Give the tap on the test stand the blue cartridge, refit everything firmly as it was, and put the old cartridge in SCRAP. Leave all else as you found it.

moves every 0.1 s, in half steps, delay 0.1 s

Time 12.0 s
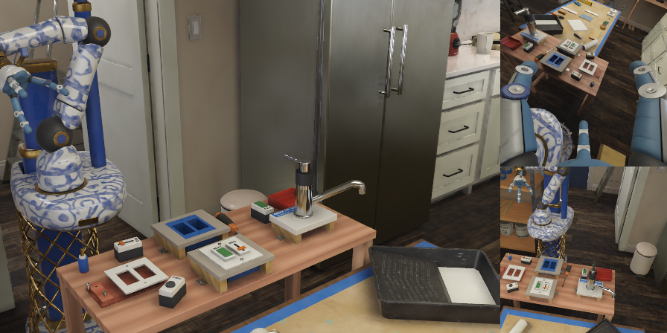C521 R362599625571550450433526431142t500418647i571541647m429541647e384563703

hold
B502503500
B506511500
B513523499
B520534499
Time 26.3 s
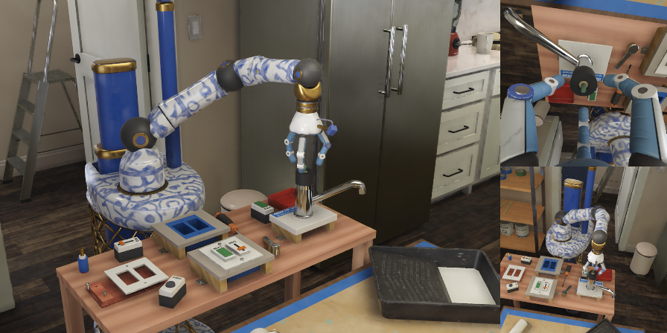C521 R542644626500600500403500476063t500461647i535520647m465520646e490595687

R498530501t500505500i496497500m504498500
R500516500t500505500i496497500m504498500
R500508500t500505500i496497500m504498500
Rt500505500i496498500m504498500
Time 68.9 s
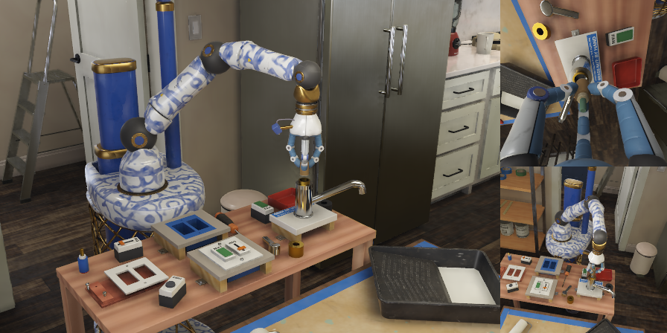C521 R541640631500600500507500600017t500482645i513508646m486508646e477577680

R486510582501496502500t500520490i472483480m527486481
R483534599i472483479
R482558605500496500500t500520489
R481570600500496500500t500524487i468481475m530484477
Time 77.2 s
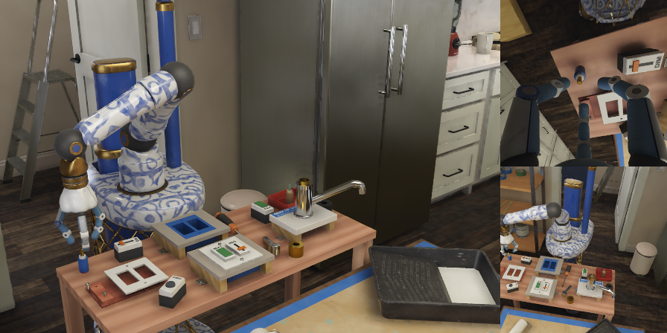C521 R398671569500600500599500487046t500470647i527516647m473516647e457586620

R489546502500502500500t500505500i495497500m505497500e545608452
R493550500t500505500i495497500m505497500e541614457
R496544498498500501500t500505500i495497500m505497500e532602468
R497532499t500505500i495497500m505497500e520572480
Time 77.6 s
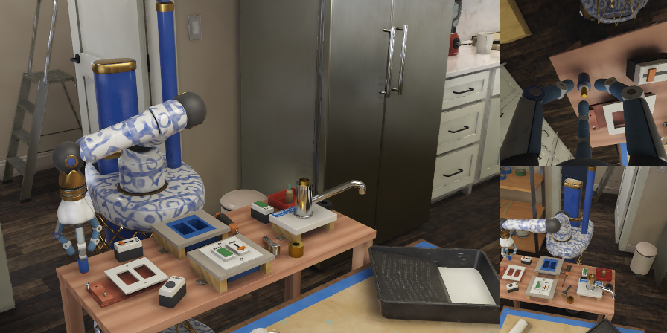C521 R397681569500600500599500486032t500477647i521513647m479512647e466607611

R500520500t500505500i495497500m505497500e510544489
Rt500505500i495497500m505497500e504522495
Rt500505500i495497500m505497500
Rt500501500i499499500m505497500
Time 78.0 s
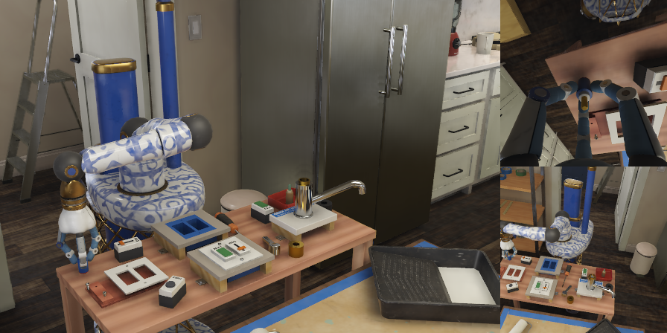C521 R397683569500600500599500486022t500482647i517510647m483510647e467614610

Rt500507497i490494495m509495495
Rt500520489i475485483m524486483
Rt500525485i470483477m529483477
Rt500524486i471483479m528484480
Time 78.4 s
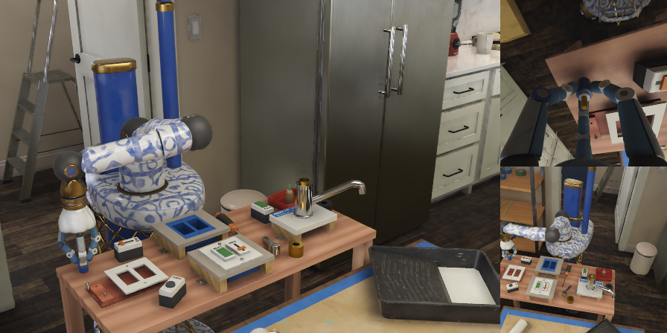C521 R397683569500600500599500486018t500483646i516509647m486508646e467614610

Rm527485480
Rt500523487
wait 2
R500492500e497488502
R501480502e493468507
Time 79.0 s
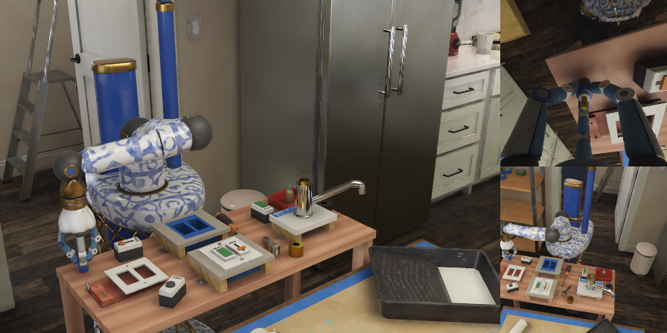C521 R397683569500600500599500486018t500484646i515509646m486508646e467613610

R501456502e486442516
R504434502498498497500e484422527
R519420507495494492500e488420536
R537418517489488483500e494424547
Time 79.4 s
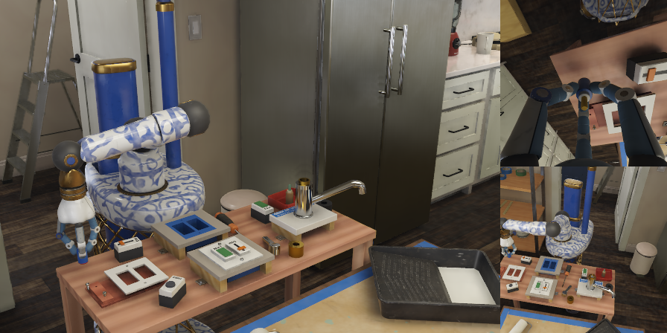C521 R398673569501600498599499487018t500484646i515509646m486508646e465598615

R565432527483480470500t500524485i470481477m529484478e497422559
R583450537480474461500t500527483i467479474m532482475e493420566
R599464543477470453500t500530480i465478469m535480470e484422567
R610474546477468446500t500531479i463477467m536479468e472428561
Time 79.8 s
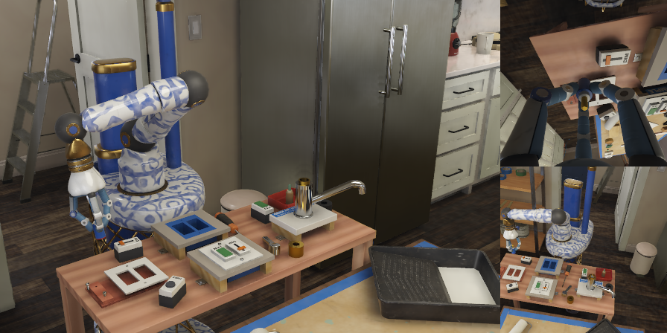C521 R416659577529595486596472508017t500484646i515509646m486508646e464582629

R615480545481466441500e461438547
R615480545485466440500e454448532
R611482543490466444500e421434536
R611482543495466451500e377418546
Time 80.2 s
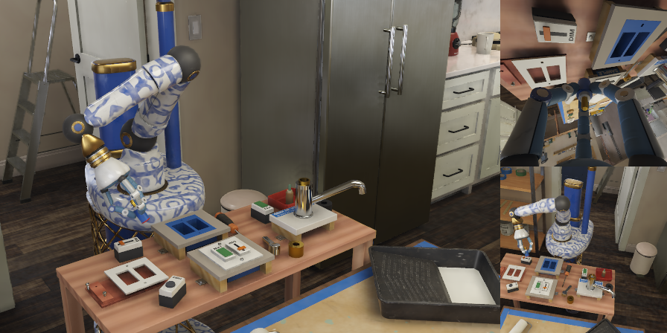C521 R438655585563576487576442531017t500484646i515510646m486508646e453569638

R612476544499464462500e404440543
R617472546501462476500
R624478544504462488500
R625478546504462495500
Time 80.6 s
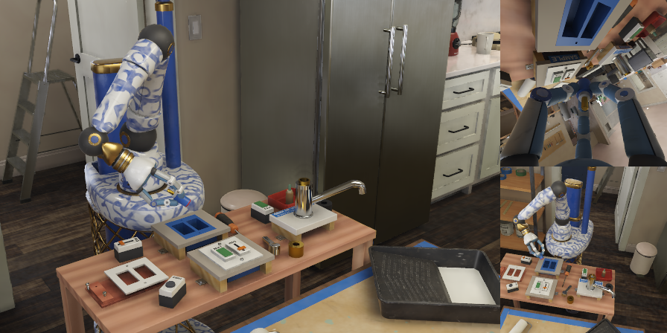C521 R466649596581559509548427549017t500484646i515510646m486508646e443561647

R623476547502462506500
R625476546497462514500
R625476546490464525500
R625476546483466537500
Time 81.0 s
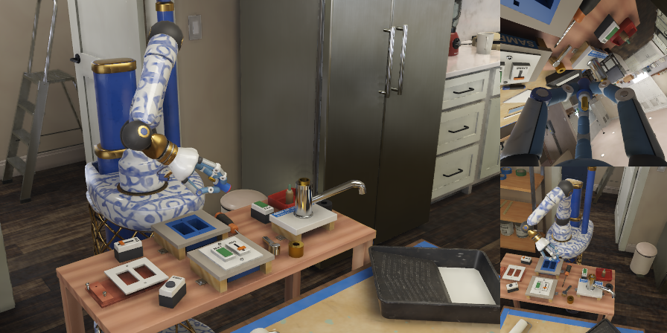C521 R488645605572564527540431560017t500484646i515510646m486508646e448559657

R624474549474466545500e523498561
R624476549468466547500t500528482i467477471m533481472
R624476549464468547500t500530480i464476467m536480468
R624480549463468545500
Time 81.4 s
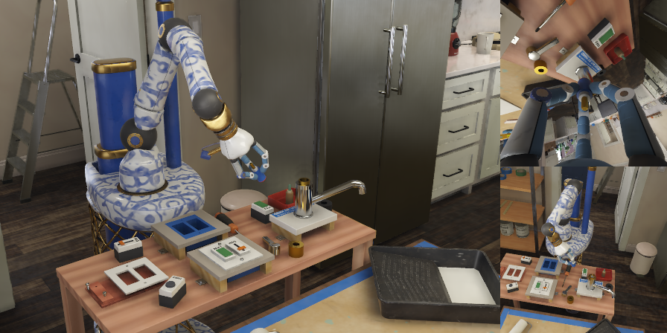C521 R517640616534591524540463584017t500484646i516509646m486508646e457562670

R616488544463470543500
R603498538467472538500
R579508530475478528500
R555514522483484518500
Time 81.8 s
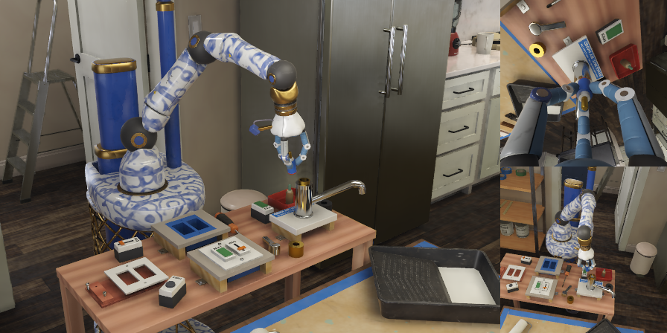C521 R537638624506600506529493595017t500484646i516509646m487508646e476575677

R526516512491492508500
R509512503t500529481i465477469m534481471
R499506498t500524486i471480477m528484479
Rt500522487i473481479m527485481
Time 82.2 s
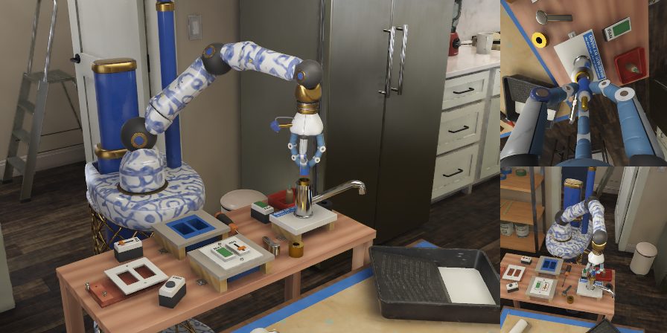C521 R542641626500600500525500597017t500484646i516509646m486508646e480579678

R499500498
hold
hold
R500506500499500503500
R502512499500500504500
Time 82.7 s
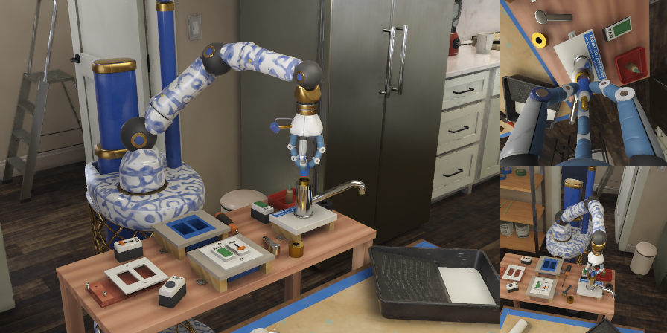C521 R542641626500600500525500597017t500484646i516509646m486508646e480579678

R503520498500500504500
R501522497
R499518498
R500512500
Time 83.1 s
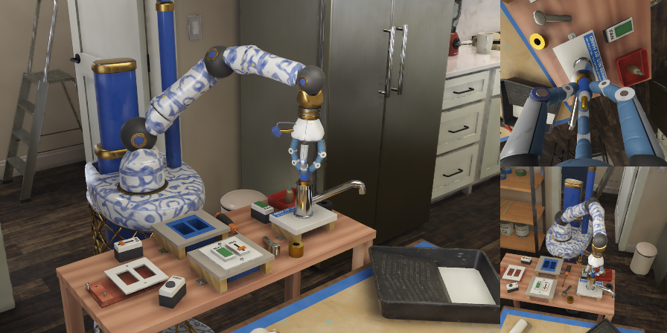C521 R542645625498600500525501597017t500484646i516509646m486508646e482581678

R500512500t501525484i469479475m530483477
R500510500501500502500t501528482i466478471m533481473
Rt501531480i463476467m535480469
Rt501531480
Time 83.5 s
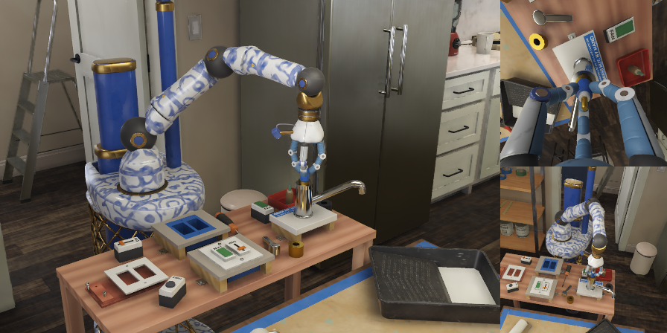C521 R542646625498600500525500597017t500484646i516509646m487508646e482581678

Rt501530480
R500510500t501530480
R500514500
R498522501
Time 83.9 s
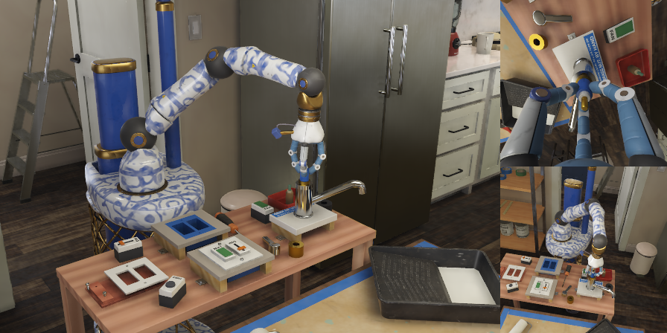C521 R542646625498600500525500597017t500484645i516509646m487508645e482582678

R498530501
R500532500
R501532502
R500528500
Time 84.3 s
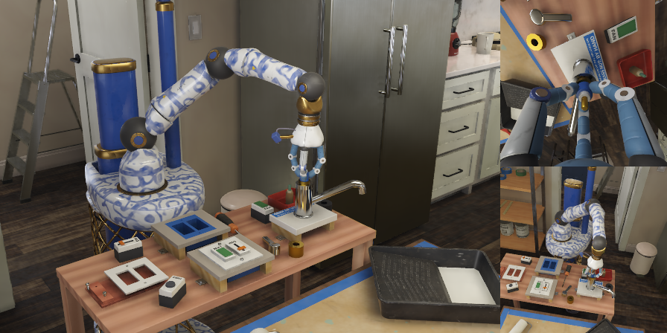C521 R542650625498600500525500597017t500484645i516509646m487508645e483582678

R498524501
Ri462479468m535479469
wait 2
R500516500t500516491i479487487m520488487
R500510500t500499500i500499500m501500500
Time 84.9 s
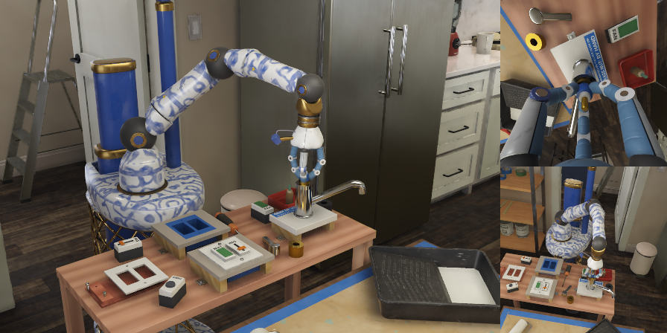C521 R542650625498600500525500597017t500484645i516509646m487508645e482582678

R500506500i501500500m499500500
R500500500t500499500m499501500
R500496500t500499500i501501500m499501500
R500490500t500498500i501501500m499501500
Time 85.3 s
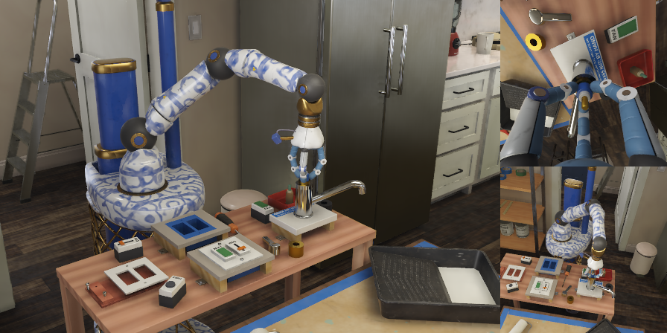C521 R542649625497600500525500597023t500481646i518510646m484509646e482582678

R498474501t500491500i507504500m491505500
R499456498t500485500i511507500m487507501
R497444488t500482501i515509500m483509501
R493444471500498500500
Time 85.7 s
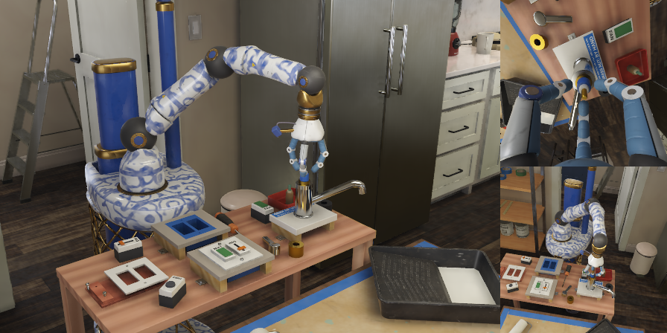C521 R542641624497600500525500597049t500466646i528517647m473516646e481581677

R488464448t500493500m492504500
R484494427501496497500
R481532412501496497500t500499500
R479562409501496497500
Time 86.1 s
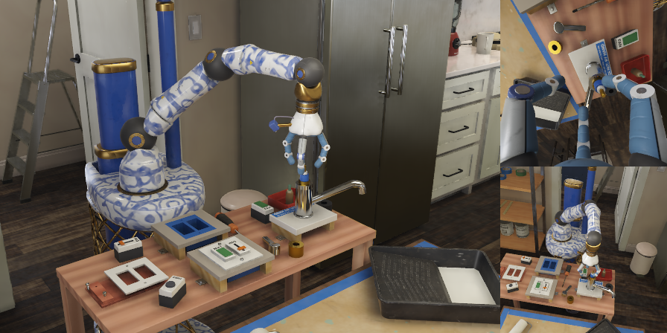C521 R539639610498600500522500597064t500460646i535520646m465520646e482582667

R481584415499496498500
R482596421498496497500
R486598438
R488596455499498498500
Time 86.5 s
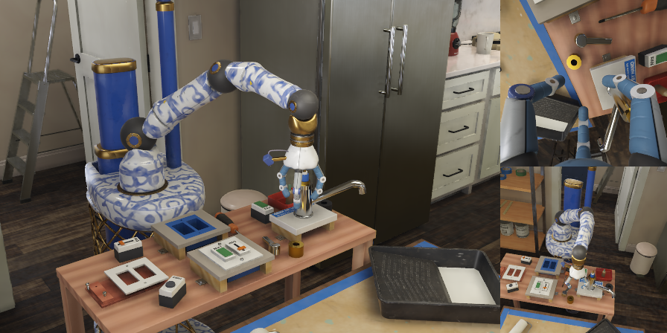C521 R535659594499600501520500598065t500460647i535520646m465520646e486590658

R494584475
R497572488
R500550496
R499530498
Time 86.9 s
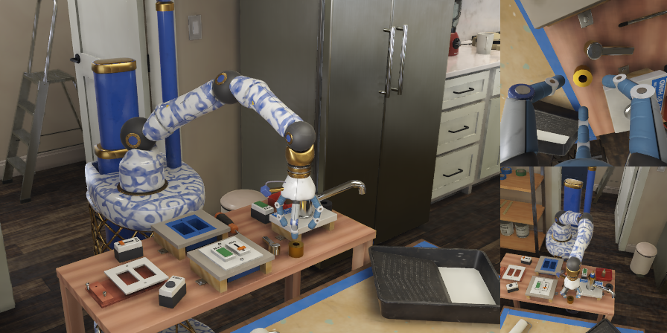C521 R534674590500600500519500598065t500460647i535520646m465520646e489596656

R498514501
hold
hold
hold
hold
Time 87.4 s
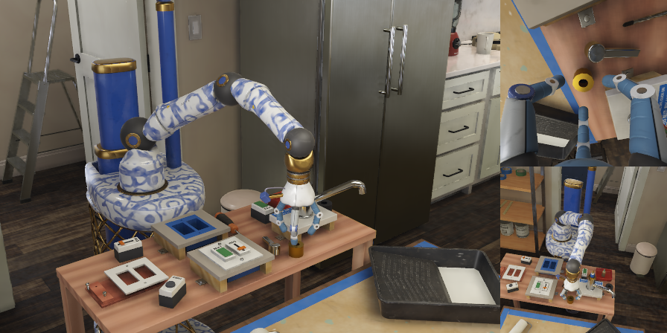C521 R534676590500600500519500598065t500460647i535520646m465520646e490596656

R500506500t500505500i496497500m504498500
R500514500
R500528500t500505500i496497500m504498500
R499536498t500505500i496498500m504498500e511522502
R501538497t500505500i496498500m504498500e512524504
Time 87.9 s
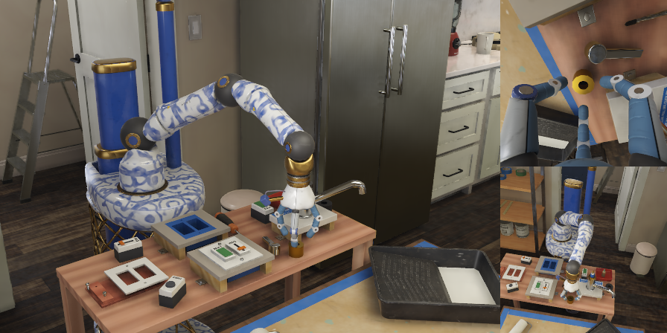C521 R534680590500600500519500598055t500465647i531518646m469518646e491599656

R500534500t500505500i496498500m504498500
R500522500t500505500i496498500m504498500
R500514500t500505500i496498500m504498500
Rt500505500i496498500m504498500
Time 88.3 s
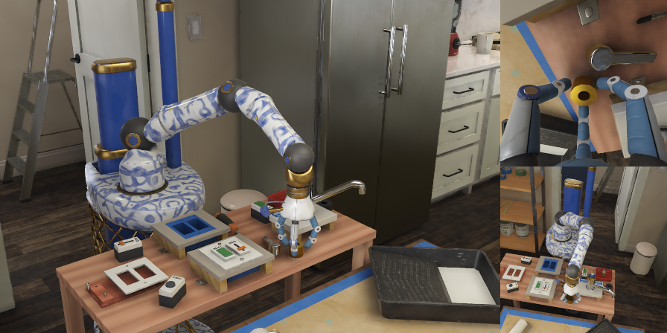C521 R534686590500600500519500598043t500472647i526515646m473515646e493602656

Rt500505500i496498500m504498500
Rt500502500i496497500m504498500
Ri499499500m500499500
Rt500513494i484490492m516491492
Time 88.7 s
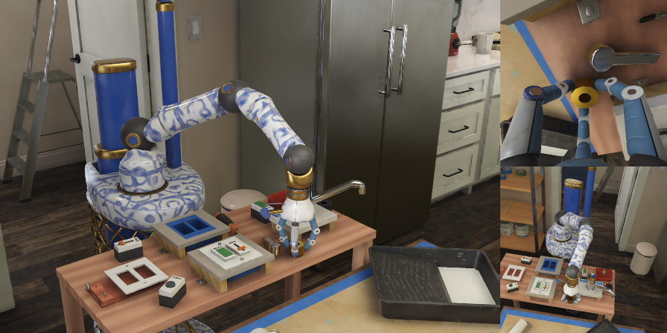C521 R534687590500600500519500598037t500475647i524514647m476514647e493602656

Rt500526487i470482481m530483482
Rt500533480i461477470m538478471
Rt500532481i462478471m537478472
Rt500526486i467481478m531481479
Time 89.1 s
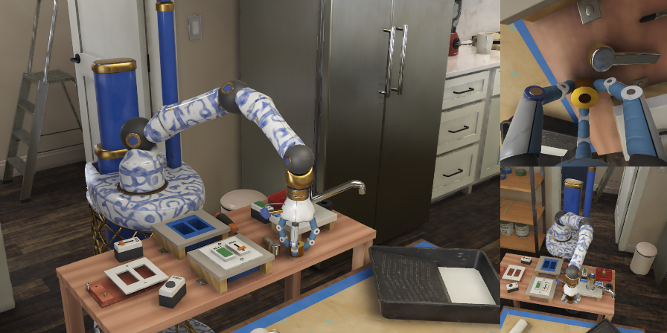C521 R534687590500600500519500598033t500477646i522513646m479513645e493602656

Rt500522489i472484483m526483484
hold
hold
R500492500
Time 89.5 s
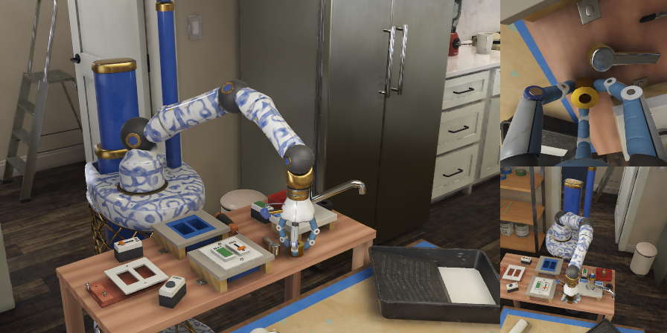C521 R534687590500600500519500598033t500477646i522513646m478513646e493602656

R500480500
R500458500
R499436503500498500500
R501412509500494500500t500524488i470482481m529482482
